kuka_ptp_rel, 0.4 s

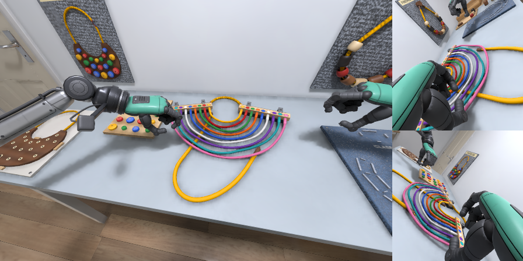R joints 47 52 -5 89 118 -81 -60, 559 -271 126, 18 53 -83, 23 79 56, 25, tips 16 20 106, 17 75 108, 7 44 74, -10 41 66, -22 39 59. L joints 62 73 -40 118 112 -52 -36, 500 157 91, 12 -30 -95, -36 87 -33, 6, tips 17 -32 106, 18 -62 108, 6 -44 74, -10 -40 66, -22 -39 60. Torso joints 123. Base. Head 10 27. Camera 218 16 377, 70 16 -69, 17 -98 -5

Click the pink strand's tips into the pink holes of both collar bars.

R: GRIP(24.7)
L: PTP_REL {A1 8.26, A2 -12.23, A3 -9.90, A4 13.47, A5 -35.00, A6 -9.59, A7 44.14}
L: GRIP(6.8)
